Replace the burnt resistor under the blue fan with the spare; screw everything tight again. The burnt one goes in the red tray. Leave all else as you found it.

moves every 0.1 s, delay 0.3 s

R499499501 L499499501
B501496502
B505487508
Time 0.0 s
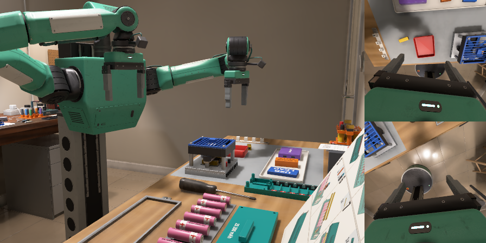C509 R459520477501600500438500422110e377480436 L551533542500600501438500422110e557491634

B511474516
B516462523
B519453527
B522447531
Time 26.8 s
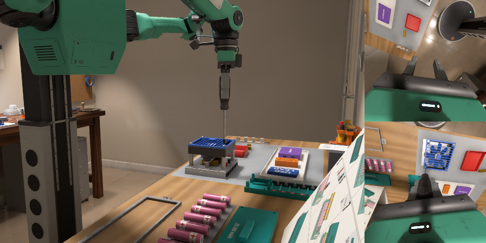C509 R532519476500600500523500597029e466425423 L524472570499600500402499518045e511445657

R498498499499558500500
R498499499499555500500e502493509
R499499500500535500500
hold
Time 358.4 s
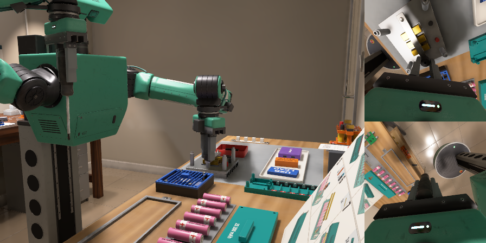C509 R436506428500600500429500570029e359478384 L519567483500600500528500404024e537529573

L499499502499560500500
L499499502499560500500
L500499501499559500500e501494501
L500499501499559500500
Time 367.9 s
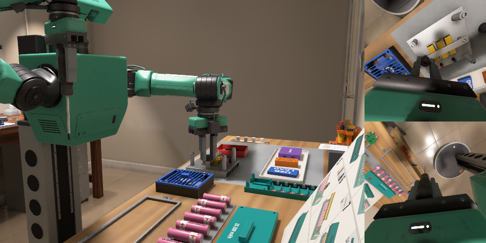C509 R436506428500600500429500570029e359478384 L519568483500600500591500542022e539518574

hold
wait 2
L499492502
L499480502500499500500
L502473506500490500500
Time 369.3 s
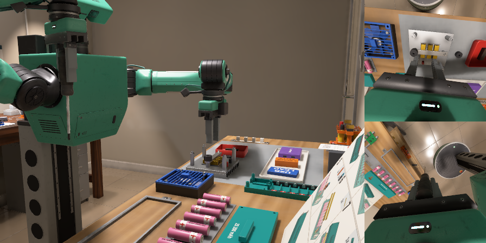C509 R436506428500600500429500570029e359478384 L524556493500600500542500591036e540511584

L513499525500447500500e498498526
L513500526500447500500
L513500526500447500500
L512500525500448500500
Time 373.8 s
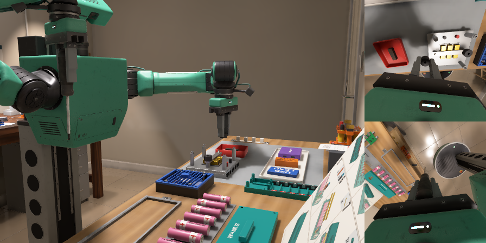C509 R436506428500600500429500570029e359479384 L534556513500600501443501418023e538512605

L497504497499489500500
hold
hold
L499499502500500500500
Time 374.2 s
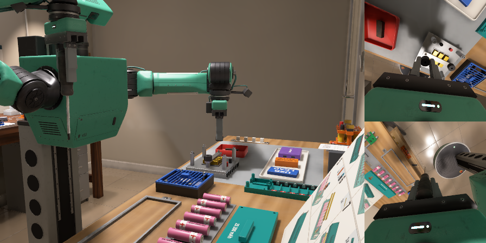C509 R436506428500600500429500570029e359479384 L530557507500600500488500401023e539513599

hold
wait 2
L499508501
L499516501e499505500
L499517502
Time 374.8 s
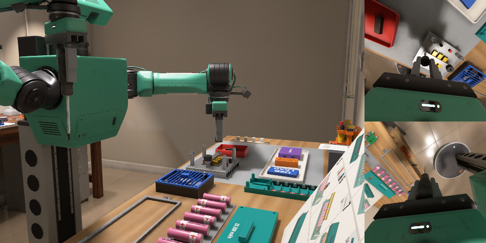C509 R436506428500600500429500570029e359479384 L530558507500600500491500400023e539513599

L499513502
L499511502
L500506501
hold
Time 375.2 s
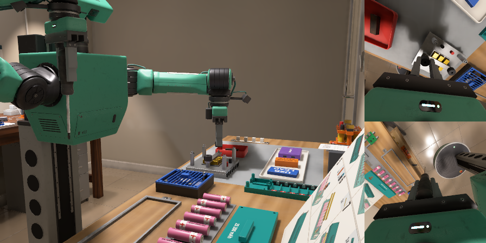C509 R436506428500600500429500570029e359477383 L530564507500600500491500400023e539516600

hold
L500504501501500500500
hold
hold
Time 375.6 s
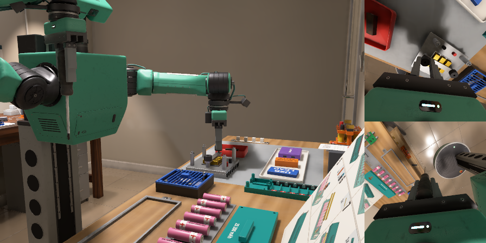C509 R435506428500600500429500570029e359477383 L530565507500600499491500400023e539516600

hold
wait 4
L500503500
L500501501
hold
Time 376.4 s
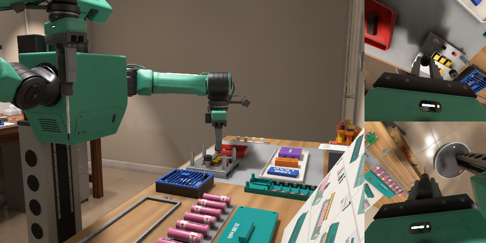C509 R436506428500600500429500570029e359477384 L530565507500600500491500400023e539516600

hold
L500497502
hold
L499497502
hold
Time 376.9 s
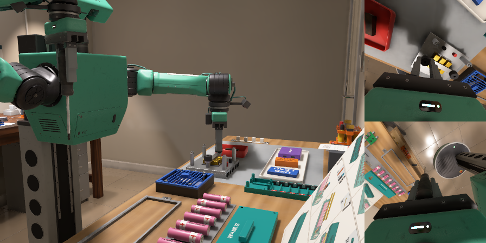C509 R436506428500600500429500570029e359477384 L530566507500600500491500400023e539517600

hold
L498500501
hold
L499500500
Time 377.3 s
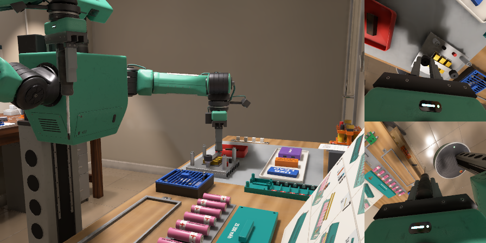C509 R436506428500600500429500570029e359477384 L530565507501600500491500400023e539516600

hold
hold
L500499501
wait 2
L500500502
hold
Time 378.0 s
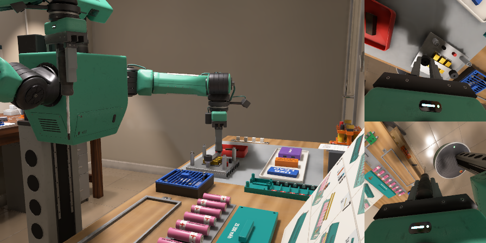C509 R436506428500600500429500570029e359477384 L530566507500600501491501400022e539516599

L499500501
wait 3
L500500501
L500501501
hold
hold
L499500501500524500500
L499500501500549500500
L500500501500557500500e500499499
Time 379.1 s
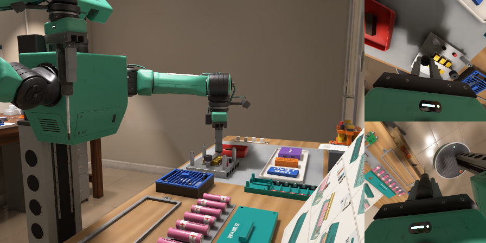C509 R436506428500600500429500570029e359477384 L530566507500600500491500400022e539517599

L500500501500558500500
L500500501500559500500e501497500
L499500501500559500500
L499500501500558500500
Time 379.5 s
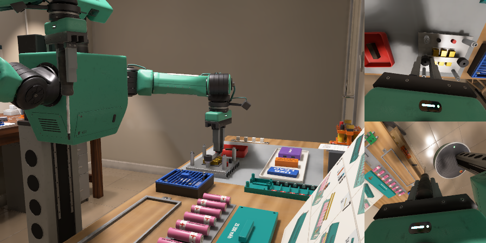C509 R436505428500600500429500570029e359477383 L530566507500600500430500428022e539516599

L499500501499558500500e499498500
L499500501499558500500
L499500501500559500500
L498500501500559500500
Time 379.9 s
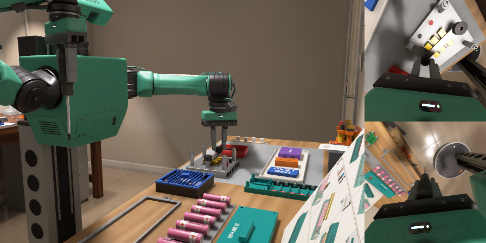C509 R436506428500600500429500570029e359477384 L530566507500600500400500508022e539516600

L498500501500559500500e501498499
L498500501500559500500
L498500501500558500500
L498500501500558500500e500499499
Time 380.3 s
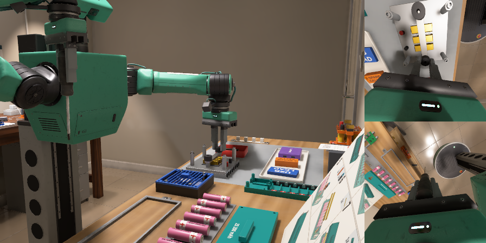C509 R436506428500600500429500570029e359477383 L530566507500600500434500575022e539515600

L498500501500559500500
L498499501500559500500
L498499502500555500500e500499499
L499499502500534500500
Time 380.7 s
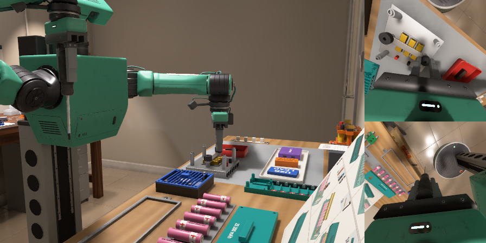C509 R436505428500600500429500570029e359478384 L530566507500600500516500599022e539515600

L499499502500512500513
hold
L499499501500500500500
hold
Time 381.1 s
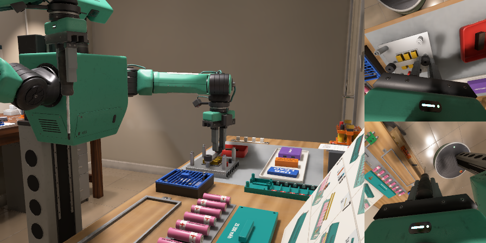C509 R436506428500600500429500570029e359477384 L530566507500600500578500562022e539514600

L500500501500496500500
L500500501500475500500
L499499501500453500500e500501499
L499499501500443500500
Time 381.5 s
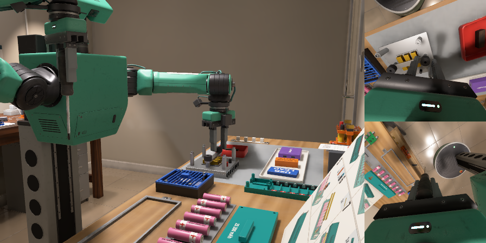C509 R436506428500600500429500570029e359477384 L530566507500600500579500561035e539514600

L499499501500441500500e500501499
L500499501500440500500
L500499501500440500500e500501499
L500499502500441500500
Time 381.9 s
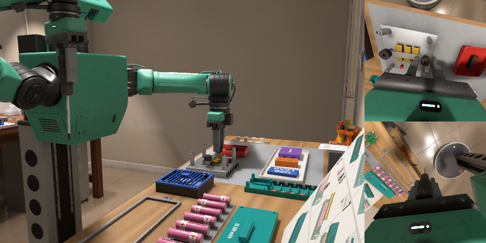C509 R436506428500600500429500570029e359477383 L530566507499600500522500598035e539515600

L500499501500441500500e500501499
L499499501500441500500
L499499501500440500500e500501498
L499500501500440500500
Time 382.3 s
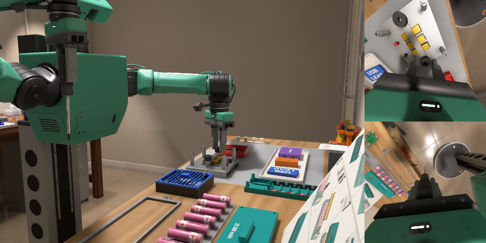C509 R436506428500600500429500570029e359477384 L530566507500600500446500584035e539515600

L500500501500441500500e500501498
L500499501500441500500
L499499501500441500500
L499500501500441500500e501501499
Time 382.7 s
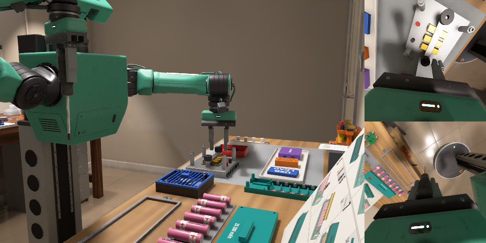C509 R436506428500600500429500570029e359477383 L530566507500600500401500510035e539516600

L499499501500441500500
L500498501499440501500
L500498501499441500500
L499501502500441500500e500500501
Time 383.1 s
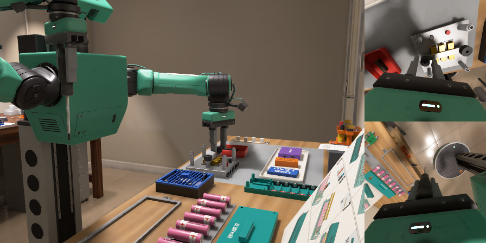C509 R436506428500600500429500571029e359479384 L530567507501600501438501421035e539516599

L499499501500441500500
L499499501500441500500
L499500501500444500500
L500499501500463500500
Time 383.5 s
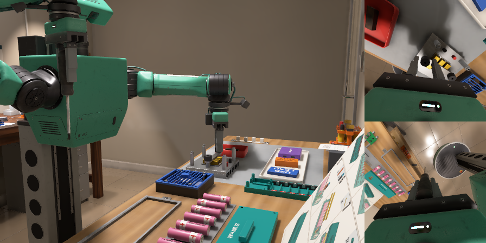C509 R436506428500600500429500570029e359478384 L530566507500600500512500401035e539517600

L500499501499483500500
L499500501499493500500
L499500502500495500500
L499499501500495500500
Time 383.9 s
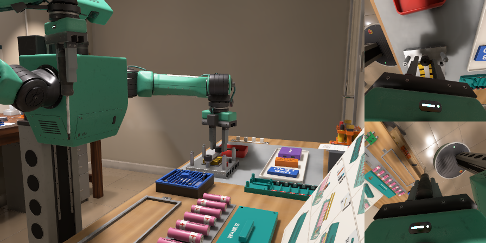C509 R436506428500600500429500570029e359478384 L530566507500600501577501436035e539518599

L500499501500494500500
L500499501500494500500
L499499501500494500500
L499499501500495500500e500497499
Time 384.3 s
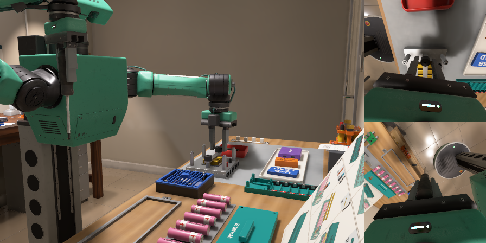C509 R436506428500600500429500570029e359478384 L530566507500600500583500445035e539519600

L499499501500495500500
L500499501500494500500
L500500501500494500500
L500499501500495500500
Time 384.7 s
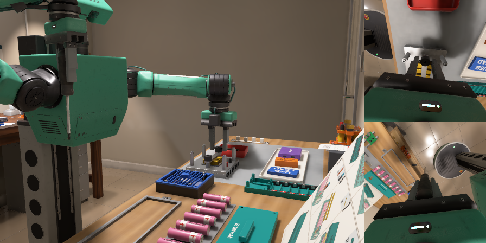C509 R436505428500600500429500570029e359477384 L530566507500600500588500452035e539518599

L499499501500495500500
L499499501500494500500
L499499501500494500500
L499499501499494500500
